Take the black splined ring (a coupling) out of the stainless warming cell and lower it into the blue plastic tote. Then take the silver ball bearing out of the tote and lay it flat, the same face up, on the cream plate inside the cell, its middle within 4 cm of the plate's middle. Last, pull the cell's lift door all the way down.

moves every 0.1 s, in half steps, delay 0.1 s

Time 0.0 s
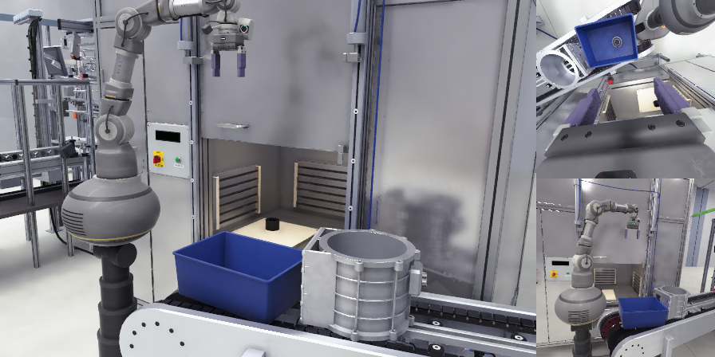C512 R465500633500600500417500556094e383458650

hold
R502502500
R509516502496504501500
R520540506493508504500
R535572511487512505500e530508498
R551606518481516506500e544512495
R563638525474518503500e557518490
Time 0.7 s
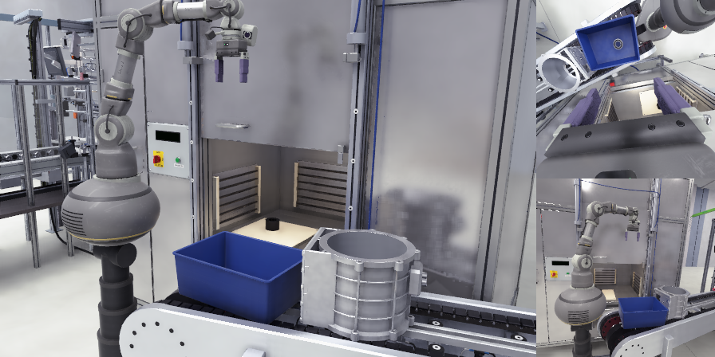C512 R469508635498600495420501560094e387459650

R567668537471518500500e567524488
R569690555472516496500e574530482
R566704578479512488500e579534477
R557708604488506480500e579538469
R545702632500500473500e576542461
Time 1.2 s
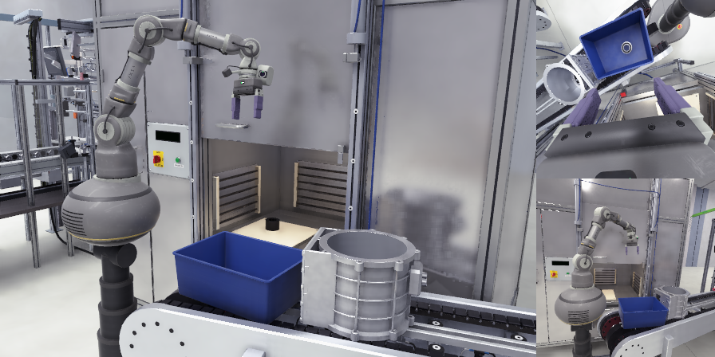C512 R481543645498598479427513567094e401465646

R526684662516496468500e570544454
R507658687530494467500e565546449
R488626703544492468500e556544445
R471590707553492472500e548542445
R457556699559492477500e539540445
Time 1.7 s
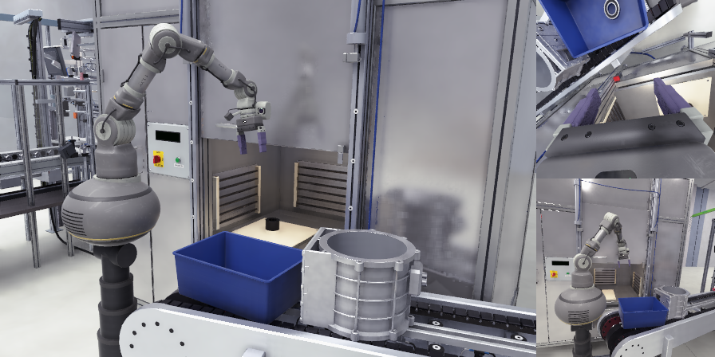C512 R484571673515598490428518567094e412472640

R448526679557492482500e530536449
R448506650552492487500e523530454
R457494614543494493500e516524462
R469492574530496496500e511516473
R482494541e507510484
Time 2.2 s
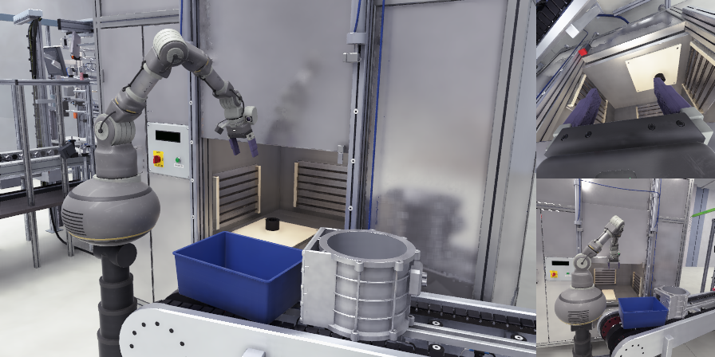C512 R476576703525594523426503567094e418478631

R492496518508498500500e504506491
Re501504496
hold
hold
hold
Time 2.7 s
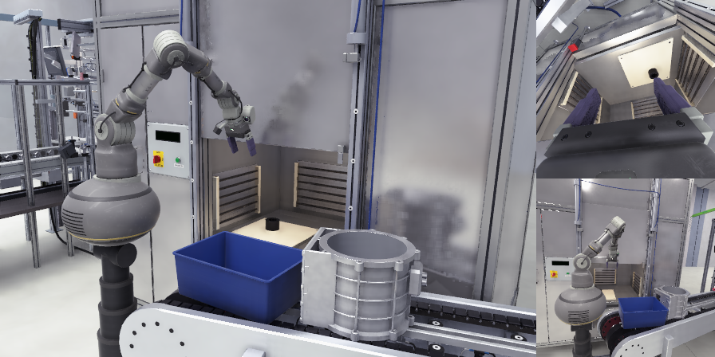C512 R474576707525593528426500567094e419479629

R500500500
R500506500
R500514500e500514500
R498524500e500526500
R498536500e500538498
R500546500e500548498
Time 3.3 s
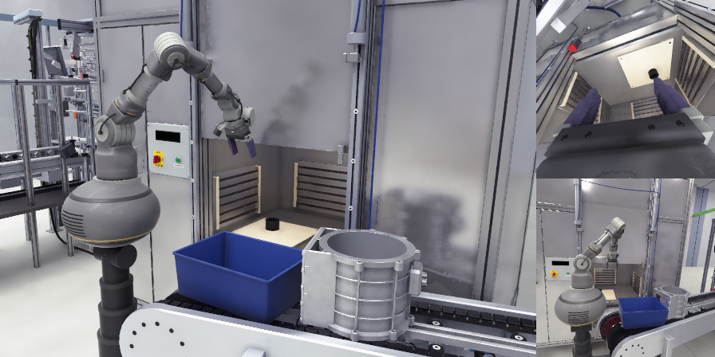C512 R474578707525593528426500567094e419480630

R500556500e500554500
R500566500e502560502
R500570500e503562503
R500570498e502562502
R500566498e502562502
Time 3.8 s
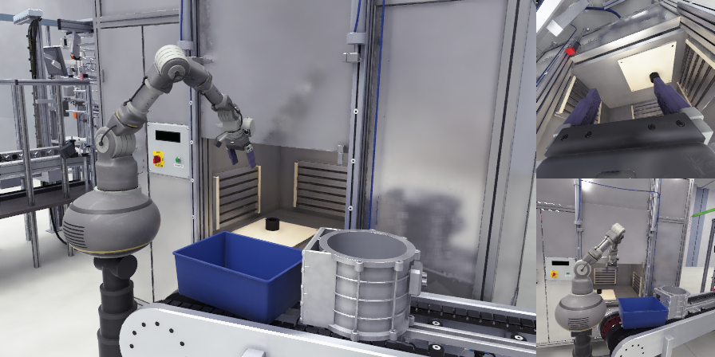C512 R474589707525593528426500567094e419490630

R500562500e500560500
R498560500e500560500
R498558500e500560500
R500558500e500560500
R500558500e500560500
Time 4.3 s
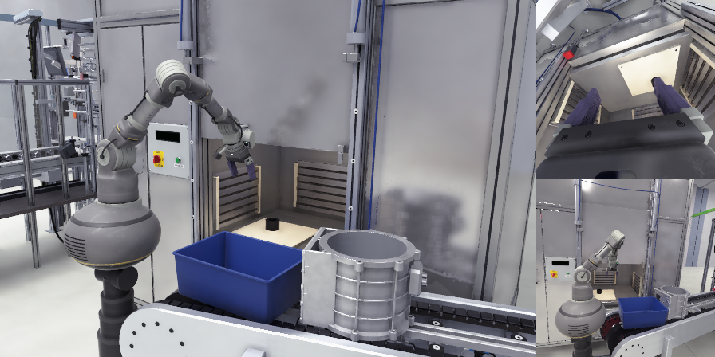C512 R474602707525593528426500567094e419504630

R500560500e500560500
R500558500e500560500
R500558500e500558500
R500556500e500558500
R500556500e498558500
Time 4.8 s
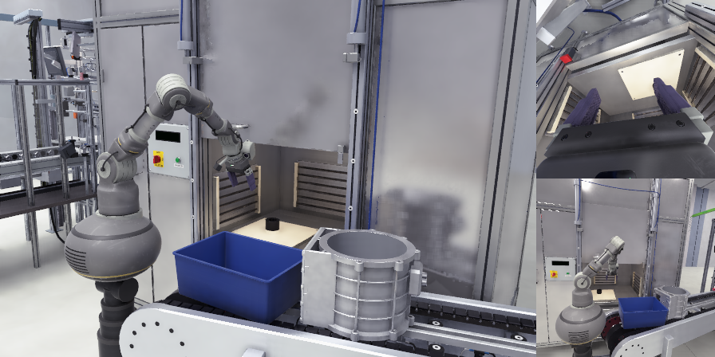C512 R475613707525593528426500567094e420515630

R498558500e498560500
R498560500e500562500
R498560500e500560498
R500560500e500560500
R500560500e500560500
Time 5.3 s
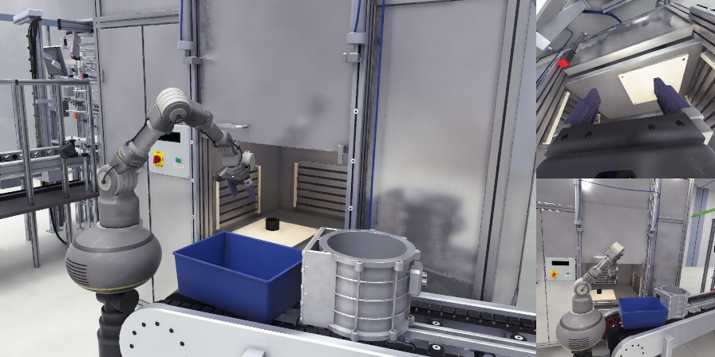C512 R474623707525593528426500567094e419524630

R500560500e500560500
R500558500e500560498
R500558500e500560500
R500558498e500560500
R500558498e500558500
